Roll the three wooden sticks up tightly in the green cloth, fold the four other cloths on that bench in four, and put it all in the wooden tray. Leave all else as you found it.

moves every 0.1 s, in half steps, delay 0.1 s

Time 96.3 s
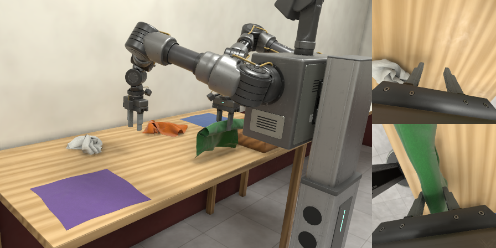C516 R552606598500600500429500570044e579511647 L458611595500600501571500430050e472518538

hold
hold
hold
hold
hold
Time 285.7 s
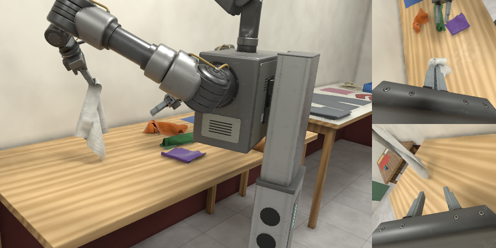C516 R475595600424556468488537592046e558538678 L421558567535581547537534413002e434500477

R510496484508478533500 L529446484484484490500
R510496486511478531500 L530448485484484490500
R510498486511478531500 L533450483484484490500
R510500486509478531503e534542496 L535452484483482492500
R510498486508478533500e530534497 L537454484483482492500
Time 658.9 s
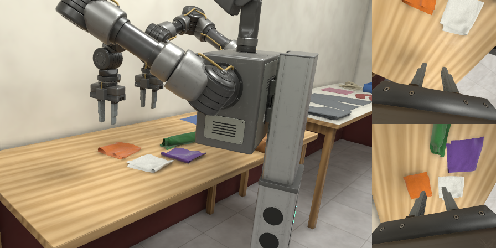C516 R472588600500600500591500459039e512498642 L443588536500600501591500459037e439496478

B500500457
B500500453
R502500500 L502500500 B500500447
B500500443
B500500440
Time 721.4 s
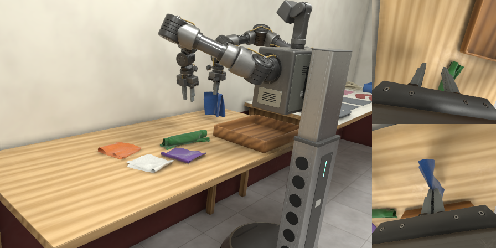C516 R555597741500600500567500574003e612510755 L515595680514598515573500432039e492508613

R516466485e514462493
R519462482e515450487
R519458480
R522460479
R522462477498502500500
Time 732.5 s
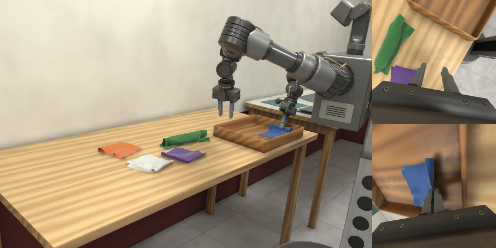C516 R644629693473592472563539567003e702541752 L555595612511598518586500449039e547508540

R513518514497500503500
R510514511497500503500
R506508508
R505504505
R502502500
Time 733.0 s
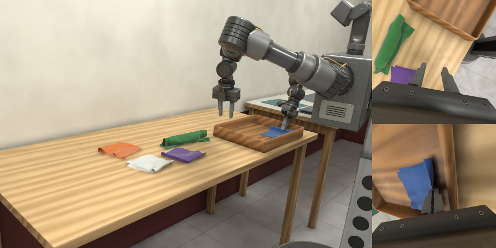C516 R646632696471591470562542566003e711544753 L555595612511598518586500449039e547508540

hold
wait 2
R499500498500500500511
R499498498
hold
R498496500
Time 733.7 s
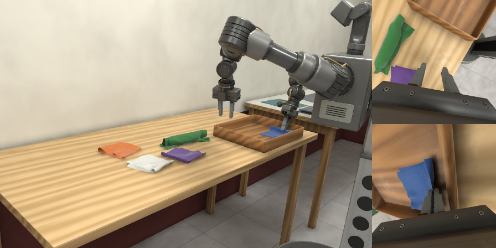C516 R646632696471591470562542566010e711545753 L555595612511598518586500449039e547508540

R500494500
R502490500
R502484500
R502480500
R501478502
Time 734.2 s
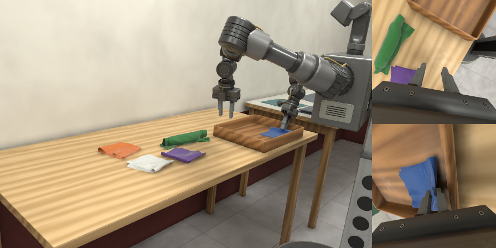C516 R646630696471591470562542566014e711543753 L555595612511598518586500449039e547508540

R500478500502500499503
R498470500505500495500e477466501 Le500500500
R496458501508498492503
R487450501511500488500
R477446501514500485504
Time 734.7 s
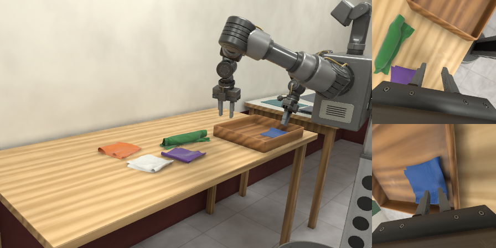C516 R646623696474592472563538567020e708537752 L555595612511598518586500449039e547508540

R465448502516500485500
R456454504516500485503
R456458504516500485500
R460464503514500485500
R467470502511500488500
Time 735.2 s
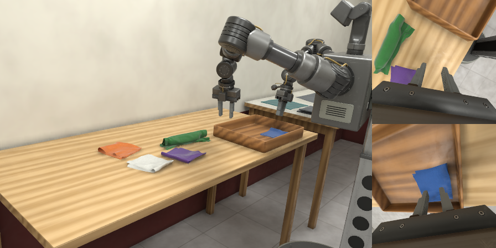C516 R638611697485598485567521571027e688522748 L555596612511598518586500449039e547508540

R473476502510500492503
R483484502507500496500
R489490502503500497500
R496496501
R498498501
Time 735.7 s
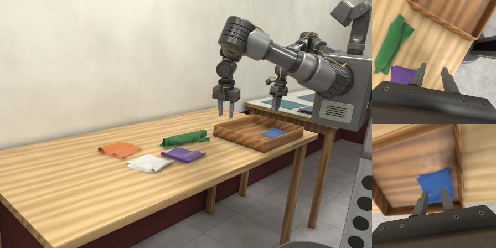C516 R631605697492599492568511572030e678515743 L555595612511598518586500449039e547508540

hold
R500500500
hold
R496500499 L501500502
R488500499502500500500 L505500505500502500500
R469498499502500499503e471488485 L512502511498506501500
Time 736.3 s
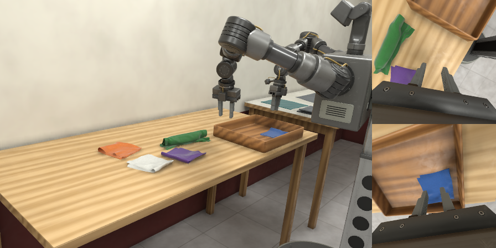C516 R631605697492599492568511572030e677514743 L555595612511598518586500449039e547508540

R449496500502502499500 L520504517497508503500
R428494499502502499503 L527506525495512505503
R418494499503502497500 L532506530495514505500
R410494499503502497500 L535506535495514505500
R407492500502504499500 L535506533495514505500
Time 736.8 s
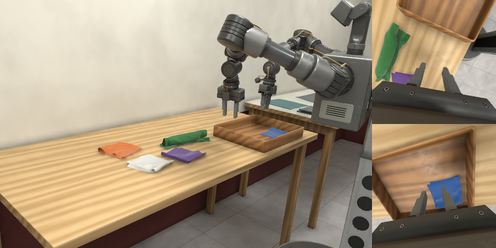C516 R615604697495600494569508572036e666513737 L561597618509599513581501442042e547506550

R406492498502504499505 L535506533495516505500
R408492498502502499500 L535504533495516505500
R408494498502502499503 L537504534495514505500e515486565
R408494498504502499500 L535506533495514505500e519486566
R408492498504504499500 L535506533495514505503
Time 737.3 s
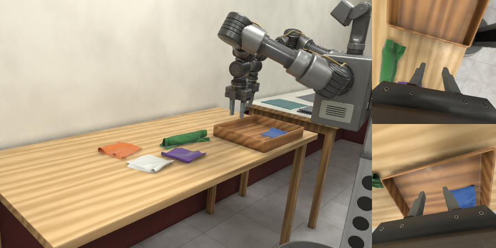C516 R591602697497600496571505570044e649513724 L570598626506600507573501432042e549504566

R408492498504504499500 L535506533495516505500
R410492499502502499505 L533506533495514505500
R416494498503502497500 L532506530495514505500
R428496499 L528504527495512505500
R440496500504502499500 L523502522497510503500
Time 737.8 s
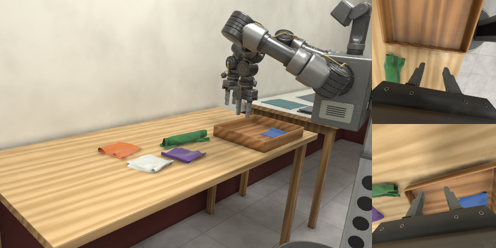C516 R569601696500600499573501568049e632515704 L578600634502600502564500423045e554502582

R457496500 L517502514498506501500
R471496499 L510502509500504502500
R485498501 L505500505
L503500503
hold
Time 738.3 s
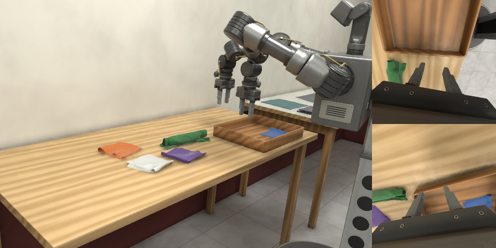C516 R561600696500600500573500568049e623520689 L581600637500600501560500420045e557502588

R500500500
hold
hold
B500500504
B500500513
B500500524
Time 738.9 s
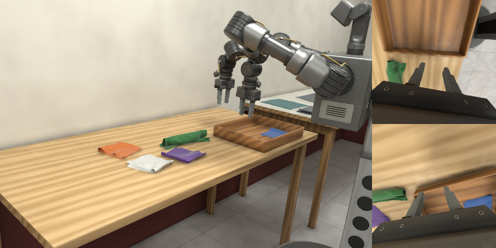C516 R560600695500600500573500568049e623520689 L581600637500600501560501420045e557502588

R497500495 B500500534
L497498495 B500500542
B500500550
B500500557
B500500564
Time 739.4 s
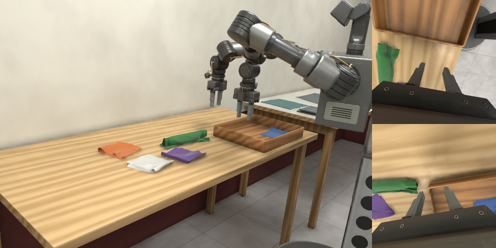C516 R548600677500600500563500577049e611520679 L576600622500600501571500429045e559502570

R500498498 L500500498 B500500569
B500500574
B500500577
R500500498 B500500579
B499500581
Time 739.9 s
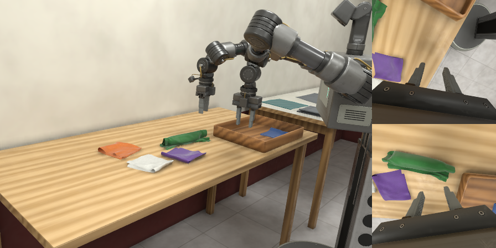C516 R531600637500600500541500591049e591520656 L573600592500600501587500450045e569502537

B499500581
B500500580
B500500577
B500500572
B500500569
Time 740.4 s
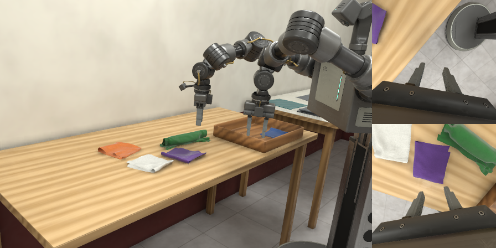C516 R525600589500600500511500599049e577520624 L579600558500600501598501478045e592502505

B500500563
B500500556
R500498502 B500500548
B500500540
L499500504 B499500531
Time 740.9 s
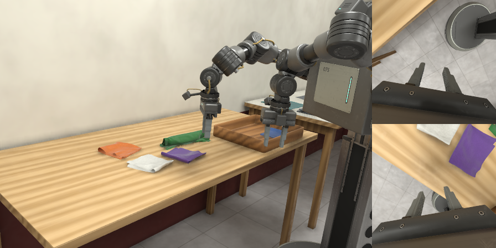C516 R531600552500600500489500599049e573520599 L590600535499600500600501501045e615502486

R499500504 B499500521
B500500512
R499500504 B502500504
L498500501 B509500500
B519500499
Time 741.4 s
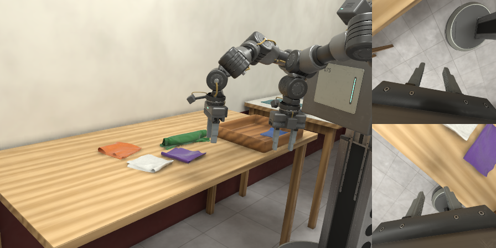C516 R534600542499600500482500598049e571520590 L594600528499600500600501508045e621502480

B529500499
B538500499
B547500499
B553500499
B558500499
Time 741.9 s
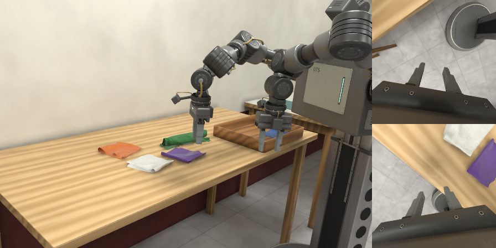C516 R518600535499600500481500598049e557520584 L579600522499600500600501509045e607502474

B563500500
B565500500
B567500501
B565500501
B563500501
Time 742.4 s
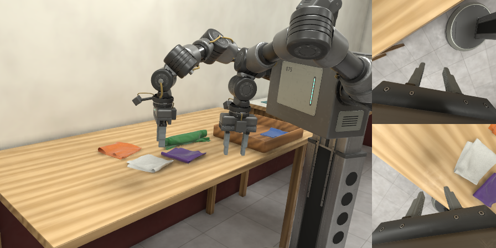C516 R486600522500600500481500598049e525520571 L547600508500600500600500509045e575502461

B557500500
B552500500
B546500501
B537500501
B527500500
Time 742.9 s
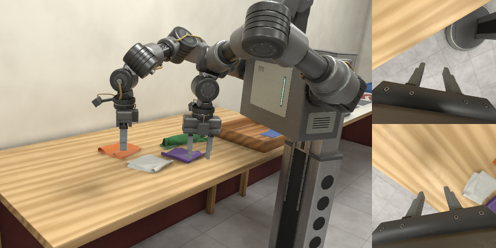C516 R456600509500600500481500598049e494520558 L517600496500600500600500509045e544502448

B516500500
B507500499
B501500494
B499500482
B500500468
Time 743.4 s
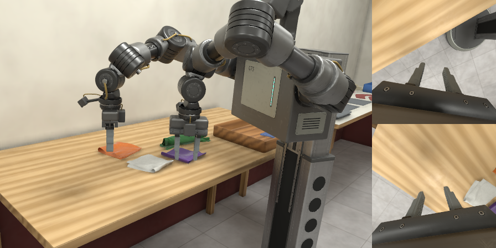C516 R451600508500600500482500598049e490520557 L511600494500600500600500508045e539502447

R497502505 L497500503 B500500456
L495500505 B500500445
R499500506 L499500506 B500500436
B500500430
R501498502500502500500 B500500427
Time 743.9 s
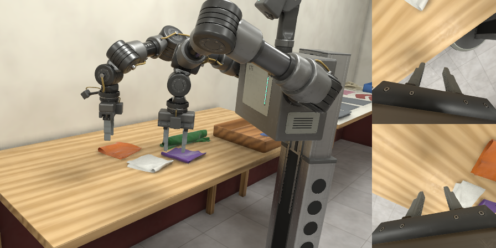C516 R444600536500600500500500600049e491520578 L501600512500600500600500490045e520502460

L500500500500502500500 B500500425
B500500426
B500500429
B500500435
B500500444
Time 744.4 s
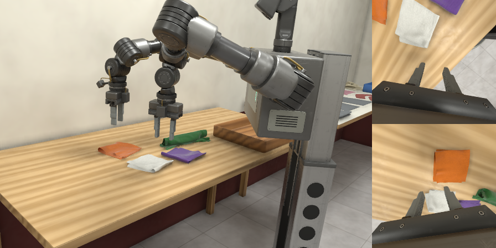C516 R443600581500600500528500596049e500520608 L491600542500600500593500463045e496502487

B500500455
B500500467
R499500496 L501500496 B500500479
L501500496
R499498494500498500500 L499498496500498500500
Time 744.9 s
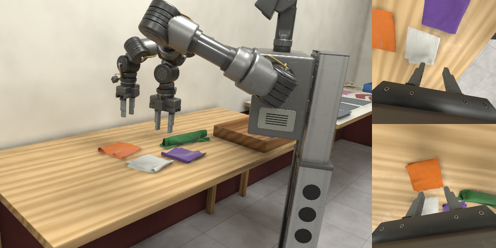C516 R449600606500600500543500590049e509520624 L490600560500600500586500448045e486502505

R499498496 L499498496
hold
hold
hold
L500506500
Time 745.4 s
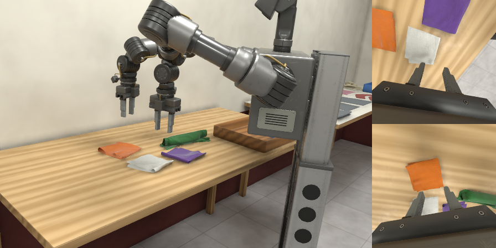C516 R448600605500600500542500591049e509520623 L490600560500600500586500449045e486502505

L500514500
L500528502501500502500
L497538503
L497550505501502502500
L496558507501502504500
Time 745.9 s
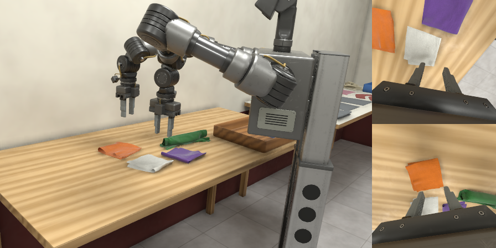C516 R449600605500600500542500591049e509520623 L490605560499600501586501449045e484506506

L499560506503502505500
L499560506
L497560505503502503500e489542512
L497560505503502505500
L497556503
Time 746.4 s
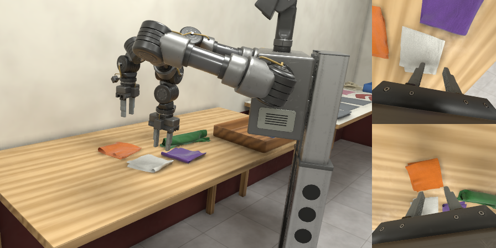C516 R448600605500600500542500591049e509520623 L489620561496600503585505448045e481517509

L500552502
L500542502
L500532500
L500522500
L500514500
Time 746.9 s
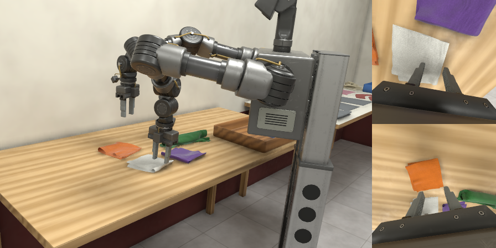C516 R448600605500600500542500591049e509520623 L489632562495600503585506448045e479527512

L500508500
L500504500
L500504500
L500506500
L502510500
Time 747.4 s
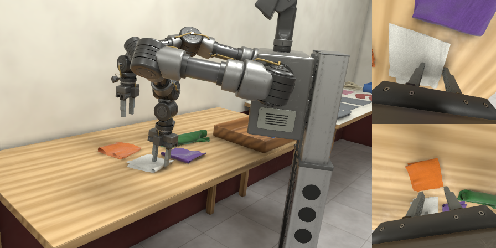C516 R448600605500600500542500591049e509520623 L488634562495600503585506448045e479529512

L502510500
L500510500
L500510500
L500508500
L500506500
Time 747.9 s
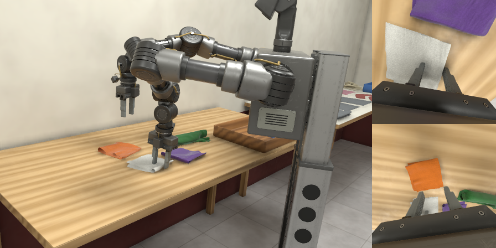C516 R448600605500600500542500591049e509520623 L489637562495600503585506448045e479531513

L500504500
L500506500
hold
L500506500501500502496
hold
L498506500500500500491
L498506501500500500500
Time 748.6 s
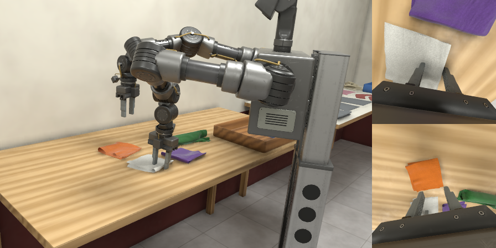C516 R449600605500600500542500591049e509520623 L489637562495600503585506447040e479531512

L490504506501500502493
L488504505
L490504506501500502494
L490504506
L493504504500500500493
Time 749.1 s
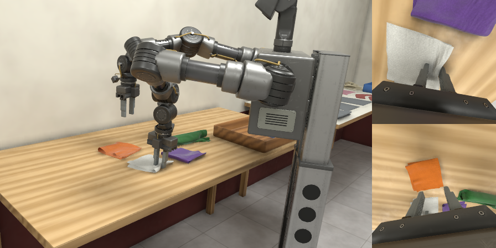C516 R449600605500600500542500591049e509520623 L488638562495600503585506447026e479532513

L493504504
L493504504500500500495
hold
L495504503500500500495
L495506503
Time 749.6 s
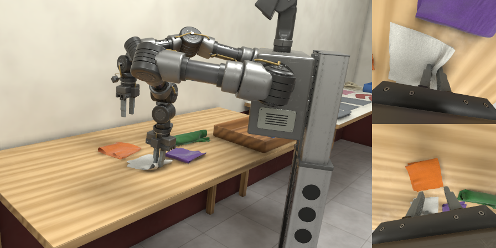C516 R449600605500600500542500591049e509520623 L486637563494600503585507448011e479532513

L495506503500500500496
L495506503
L495506505
L495506505
L493506502e502498509
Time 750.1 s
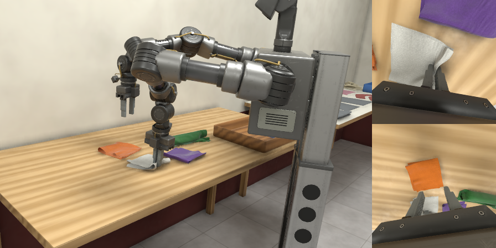C516 R449600605500600500542500591049e509520623 L485637564494600503585507448007e479532514

L493506502
L493506502
L498502501
L498500501
L500498500
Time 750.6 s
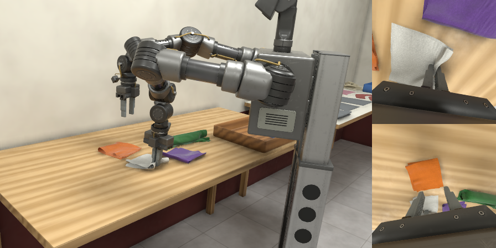C516 R449600605500600500542500591049e509520623 L484637565494600503585507448006e479531514

L500496500
L502496500
L500496500
L500496500
L500498500
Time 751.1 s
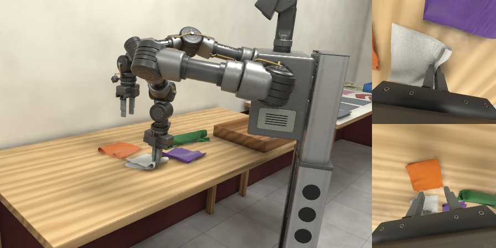C516 R449600605500600500542500591049e509520623 L484637565494600503585507448006e479530514

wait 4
L500498500
L500494500
L498486501
L498480501499500498495
L497476503
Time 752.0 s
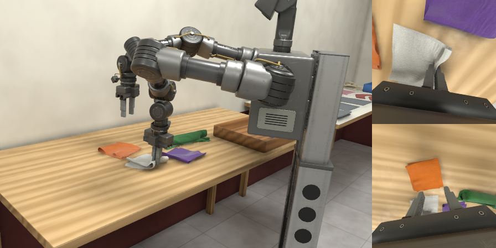C516 R448600605500600500542500591049e509520623 L484635565494600503585507448005e479529514

L495472503499500498500
L495470503497500497500
L495472503497500495500
L497472503
L495472503499500498500
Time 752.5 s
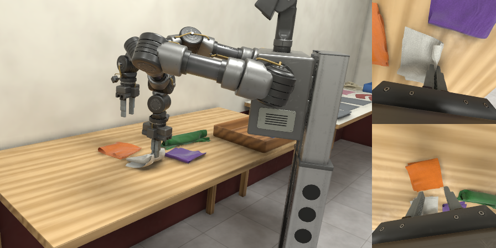C516 R449600605500600500542500591049e509520623 L483628566498600501585503447003e480523514

L496472501499500498500
L495476503499500498500
L497480503499500498500
L498484501499500498500
L500488500
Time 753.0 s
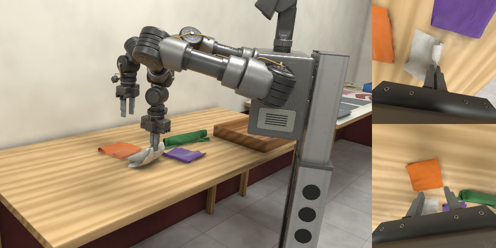C516 R449600605500600500542500591049e509520623 L482622566499600500585501447003e481520514

L500492500
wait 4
L500500500
hold
L500498500
L500494500
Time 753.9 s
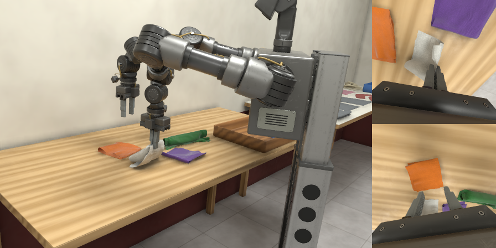C516 R448600605500600500542500591049e509520623 L481620566500600500585500447003e481519514

L500484500
L500474502
L498466501e508470500
L498460501
L498456501
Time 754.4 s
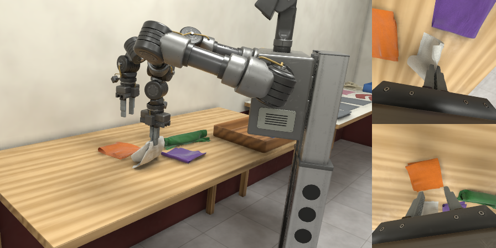C516 R448600605500600500542500591049e509520623 L481615567500600500585500448003e482513513

L498456500
L500456498
L501456494
L503458486
L506460483
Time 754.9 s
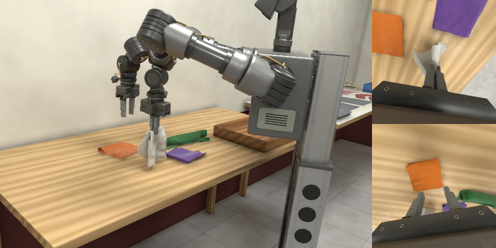C516 R448600605500600500542500591049e509520623 L481605566500600500585500447003e484507511

L509464480
L510466476
L511466472
L513466472
L512466474e513472472
